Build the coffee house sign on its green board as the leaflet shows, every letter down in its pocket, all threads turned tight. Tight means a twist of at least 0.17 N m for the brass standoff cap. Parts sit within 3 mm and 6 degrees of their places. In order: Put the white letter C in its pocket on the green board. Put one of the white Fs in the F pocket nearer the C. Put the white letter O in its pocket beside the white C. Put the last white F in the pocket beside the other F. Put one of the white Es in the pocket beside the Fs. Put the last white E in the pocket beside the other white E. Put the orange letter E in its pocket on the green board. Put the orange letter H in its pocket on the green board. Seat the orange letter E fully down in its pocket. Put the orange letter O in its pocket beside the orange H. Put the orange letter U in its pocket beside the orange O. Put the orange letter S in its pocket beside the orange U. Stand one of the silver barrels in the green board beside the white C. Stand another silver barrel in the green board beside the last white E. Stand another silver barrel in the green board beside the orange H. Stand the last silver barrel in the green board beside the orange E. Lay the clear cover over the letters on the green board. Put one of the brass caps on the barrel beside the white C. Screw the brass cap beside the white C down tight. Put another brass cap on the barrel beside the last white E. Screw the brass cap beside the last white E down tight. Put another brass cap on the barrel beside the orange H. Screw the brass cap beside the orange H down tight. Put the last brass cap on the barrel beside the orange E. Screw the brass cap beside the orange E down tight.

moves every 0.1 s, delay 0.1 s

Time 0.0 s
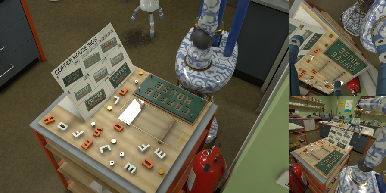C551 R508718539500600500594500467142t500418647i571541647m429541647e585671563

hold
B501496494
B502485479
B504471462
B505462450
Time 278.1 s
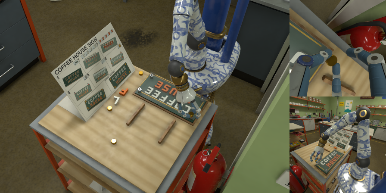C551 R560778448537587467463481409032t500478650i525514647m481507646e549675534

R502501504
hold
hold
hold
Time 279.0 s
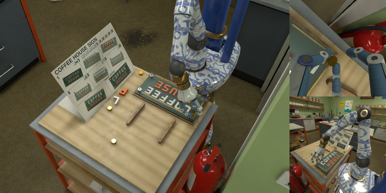C551 R562778450538587468464482408032t500478650i525514647m481507646e549675535

R500503500
R500503500
R500503500
R500503500
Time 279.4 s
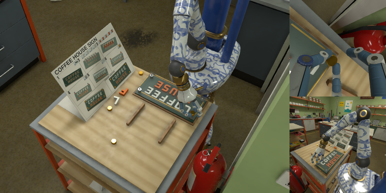C551 R562780450538587468464482408032t500478650i525514647m481507646e548675534

R500504500
hold
hold
hold
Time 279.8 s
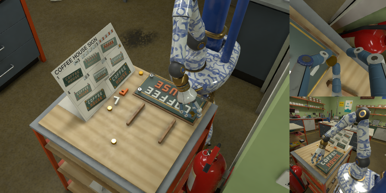C551 R562781450538587468464482408031t500478650i525514647m481507646e547676533

Rt500507498m502502501
Rt500502499m501501500
Rt500499500m500499500
Rt500498500i501501500m499498499
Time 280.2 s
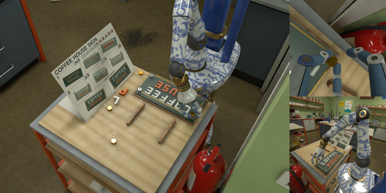C551 R562781450538587468464482408033t500478649i525514647m480510647e547676533

Rt500497500i502501500m499499499
Rt500497500i503502500m498500499
Rt500494499i505503500m496502499
Rt500492498i506503500m493505500
Rt500496498i503502500m495505500
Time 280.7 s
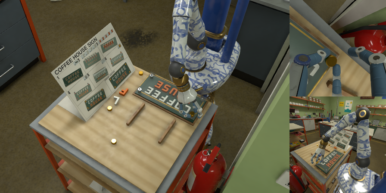C551 R562781450538587468464482408042t500472649i529517647m477510646e547676533

Rt500499498i500500499m498503500
Rt500502499i497499500m501501500
R500499500i496498500m501501500
R500497500i496498500
R500492500i496498500
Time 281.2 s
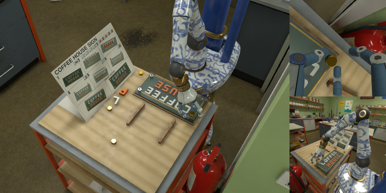C551 R562781450538587468464482408046t500470647i529517647m474514646e548676533

R500488500
R500486500
R500488500
R500493500
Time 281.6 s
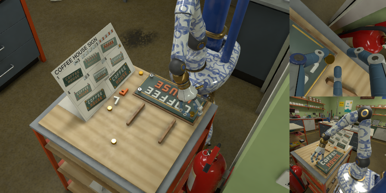C551 R562776450538587468464482408043t500471647i525515647m474515646e551674535

hold
hold
R500500500498495502500t500503500i497498500m502499500
R500499500497490505500t500504499i496497499m504498499
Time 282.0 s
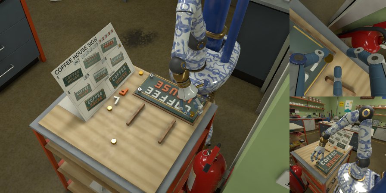C551 R562775450538587468464482408043t500471647i525515647m474515646e552674536

R500499500496483509500t500513495i485491493m515491494
R500500500494477512500t500501500i499499500m501500500
R500500501493472513500t500507498i491495497m508495497
R500500501494470514500t500495502i506504503m495503503
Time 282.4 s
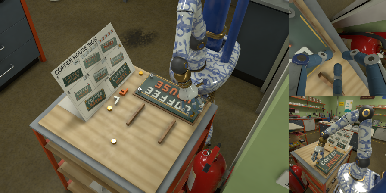C551 R562774450535589471490472404023t500479644i516509643m483510644e552674536

R500499501494468514500i505503502m496502502
R500499500494468514500t500495502e495502498
R500500500495468513500
R500500500496467513500
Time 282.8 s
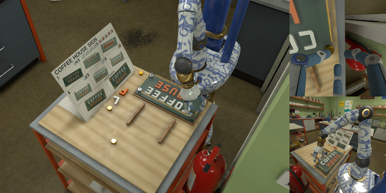C551 R561774451528593477541466415033t500475646i521512646m479512646e551674535

R500499500497467512500
R500499501497467511500
R500500501497467511500
R500500501498467511500
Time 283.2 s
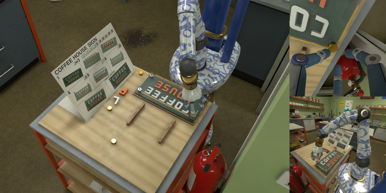C551 R561774451521596483582473449035t500474647i522513646m478512646e549675533

R501500500499467510500
R500500500500466509500
R500500500500466508500
R500500501501466508500
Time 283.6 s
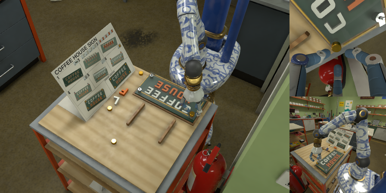C551 R561775451513599490599487497035t500474647i522513646m478512646e546677531

R500500501501466508500
R501499500502466507500
R500500501503469506500
R500502500502473505500
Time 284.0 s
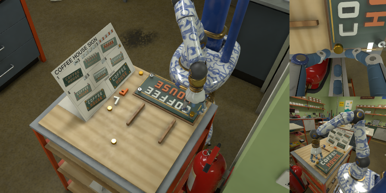C551 R561775452505600496588497547035t500474647i522513646m478512646e543679527

R500505500502480503500
R500507501502487502500
R500505500501493501500
hold
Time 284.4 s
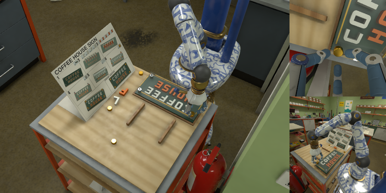C551 R560777452500600500569500572035t500474647i522513646m478512646e540682524

hold
hold
R500507501
R500514502499501500500
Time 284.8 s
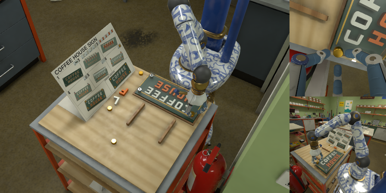C551 R560777452500600500567500574035t500474647i522513646m478512646e539682523

R500513501
R500509501
R500505500
hold
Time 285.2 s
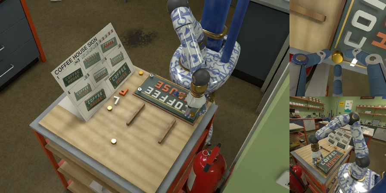C551 R560783452500600500568500573035t500474647i522513646m478512646e539683522

R500500500
hold
Rt500503500i498499500m502499500
R500499500500501500500t500505500i496498500m504498500
R500499500500502500500t500505500
R500500500500503500500t500505500i496497500m504498500
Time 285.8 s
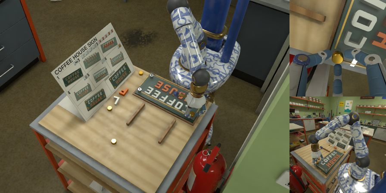C551 R560783452500600500569500573029t500478647i519512647m480511646e539683522

R500500500500503500500t500505500i496497500m504498500
R500499500500503500500t500505500i496497500m504498500
R500499500500504500500t500500499i499500500m504498500
R500500500500511500500t500505497i494497497m505497497
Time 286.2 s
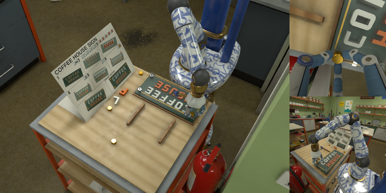C551 R560783452500600500572500569022t500481648i517509647m483510647e539683522

R500500500500520500500t500511495i488493493m511493494
R499500500500534500500t500515493i483490490m515490490
R499500500500546500500t500514494m514490491
R500499501500550500500t500513494i484491491
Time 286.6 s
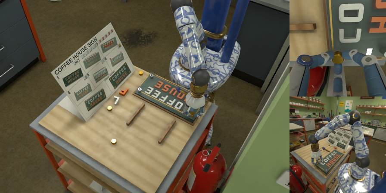C551 R560783452500600500593500536019t500483646i516509646m485509646e543681522

R500499501500551500500
R500499500500551500500
R500499500500551500500
R499499500500551500500
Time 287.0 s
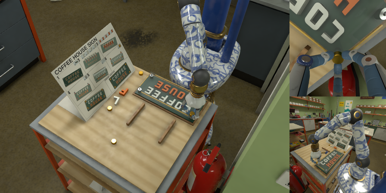C551 R560783452500600500592500460019t500483646i515509646m485509646e550679522

R500499500500551500500
R500499500500552500500e507498500
R499499500500551500500
R499499500500551499500
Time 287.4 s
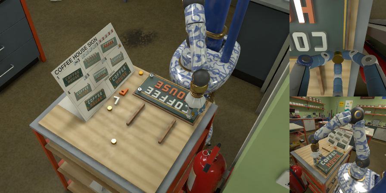C551 R560783452500600500537500407019t500483646i516509646m485509646e554677522

R499499500499551500500
R499499500499551500500
R500499500500551500500
R499499500500551500500
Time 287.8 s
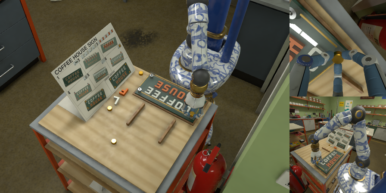C551 R560783452500600499462499408019t500482646i516509646m485509645e558677522

R499499500500551500500
R499499500500552500500
R500499500500552500500
R500499500500551500500
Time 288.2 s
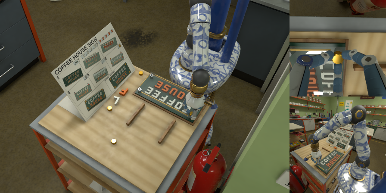C551 R560783452500600500408500461019t500482646i516509646m485509645e561676521

R499499500500551500500
R499499500500551500500
R499499500499551500500
R499499500500551500500
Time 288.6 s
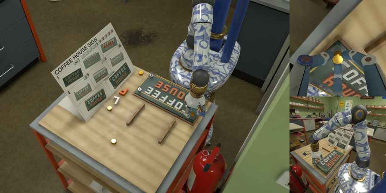C551 R560783452500600500407500537019t500482646i515509646m485509646e564676521

R500499500500550500500
R500499500500543500500
R499499501500533500500
R499499500500518500500
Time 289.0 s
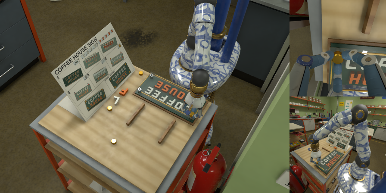C551 R560783452500600499451501587019t500482646i515509646m485509646e567676521

R500499500500506501500
hold
hold
hold
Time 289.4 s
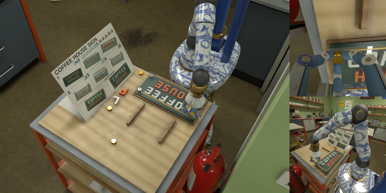C551 R560783452500600499461500592019t500482646i515509646m485509646e567676521

hold
hold
R499498501
hold
Ri486490492m514492493
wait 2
R500499501500499500500t500507497i492495496m507496496
R500499501500496500500t500499500i499500500m500499500
R499499501500486500500i501501500m499500500
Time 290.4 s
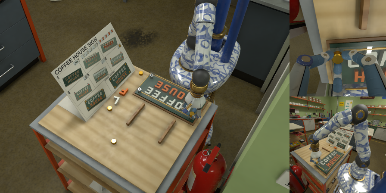C551 R560783452500600499459500591020t500482647i515509646m484509646e567676521

R500499500501474500500t500499500i501501500m499501500
R500499500501461500500t500499499i502501499m499502499e492501500
R500500500500451500500t500498499i503501499m498502499
R500500501500447500500t500497500i503501500
